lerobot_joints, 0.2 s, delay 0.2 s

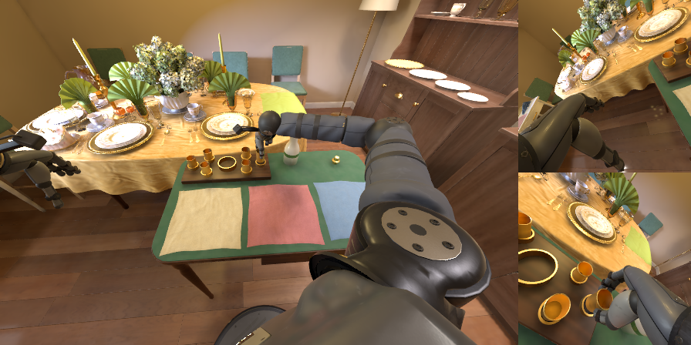R joints 78 69 -85 101 -130 71 -108, 574 -416 892, 0 0 -100, 85 -52 0, 31, tips 15 23 124, 24 69 125, 6 69 125, -10 42 56, -22 41 51. L joints -55 147 51 90 96 -43 41, 641 160 1023, 0 0 -100, -97 26 0, 96, tips 15 12 123, 21 -106 124, 4 -106 125, -13 -107 122, -28 -104 102. Torso joints 643. Base. Head -38 45. Camera 114 -50 1356, 56 -43 -71, -61 -79 0
{"right_j1.pos": 78.0, "right_j2.pos": 68.5, "right_j3.pos": -84.7, "right_j4.pos": 101.2, "right_j5.pos": -130.4, "right_j6.pos": 70.8, "right_j7.pos": -108.5, "right_grip.pos": 32, "right_thumb_x.pos": 14.9, "right_thumb_y.pos": 22.6, "right_thumb_z.pos": 124.3, "right_index_x.pos": 24.5, "right_index_y.pos": 68.6, "right_index_z.pos": 125.4, "right_middle_x.pos": 6.2, "right_middle_y.pos": 68.6, "right_middle_z.pos": 124.9, "right_ring_x.pos": -10.4, "right_ring_y.pos": 42.0, "right_ring_z.pos": 56.1, "right_little_x.pos": -21.9, "right_little_y.pos": 41.4, "right_little_z.pos": 50.7, "left_j1.pos": -55.4, "left_j2.pos": 146.6, "left_j3.pos": 51.1, "left_j4.pos": 90.2, "left_j5.pos": 95.5, "left_j6.pos": -42.9, "left_j7.pos": 40.9, "left_grip.pos": 100, "left_thumb_x.pos": 15.0, "left_thumb_y.pos": 12.0, "left_thumb_z.pos": 123.1, "left_index_x.pos": 21.1, "left_index_y.pos": -105.7, "left_index_z.pos": 124.2, "left_middle_x.pos": 4.0, "left_middle_y.pos": -106.2, "left_middle_z.pos": 125.3, "left_ring_x.pos": -12.6, "left_ring_y.pos": -106.9, "left_ring_z.pos": 121.5, "left_little_x.pos": -28.1, "left_little_y.pos": -104.4, "left_little_z.pos": 102.2, "t1.pos": 642.6, "forward.pos": 0.0, "left.pos": 0.0, "turn_left.pos": 0.0, "pan.pos": -37.9, "tilt.pos": 45.0}

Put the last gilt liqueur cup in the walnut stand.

{"right_j1.pos": 76.5, "right_j2.pos": 68.4, "right_j3.pos": -85.3, "right_j4.pos": 101.0, "right_j5.pos": -131.7, "right_j6.pos": 69.3, "right_j7.pos": -107.3, "right_grip.pos": 17, "right_thumb_x.pos": 16.8, "right_thumb_y.pos": 40.6, "right_thumb_z.pos": 119.7, "right_index_x.pos": 22.9, "right_index_y.pos": 57.8, "right_index_z.pos": 122.6, "right_middle_x.pos": 6.0, "right_middle_y.pos": 60.0, "right_middle_z.pos": 122.1, "right_ring_x.pos": -10.1, "right_ring_y.pos": 41.8, "right_ring_z.pos": 56.3, "right_little_x.pos": -21.2, "right_little_y.pos": 40.6, "right_little_z.pos": 51.2, "left_j1.pos": -55.4, "left_j2.pos": 146.6, "left_j3.pos": 51.1, "left_j4.pos": 90.2, "left_j5.pos": 95.5, "left_j6.pos": -42.9, "left_j7.pos": 40.9, "left_grip.pos": 100, "left_thumb_x.pos": 15.0, "left_thumb_y.pos": 11.9, "left_thumb_z.pos": 123.1, "left_index_x.pos": 21.1, "left_index_y.pos": -105.6, "left_index_z.pos": 124.2, "left_middle_x.pos": 3.9, "left_middle_y.pos": -106.2, "left_middle_z.pos": 125.3, "left_ring_x.pos": -12.6, "left_ring_y.pos": -106.9, "left_ring_z.pos": 121.5, "left_little_x.pos": -28.2, "left_little_y.pos": -104.4, "left_little_z.pos": 102.2, "t1.pos": 642.6, "forward.pos": 0.1, "left.pos": 0.0, "turn_left.pos": 0.0, "pan.pos": -38.0, "tilt.pos": 45.0}
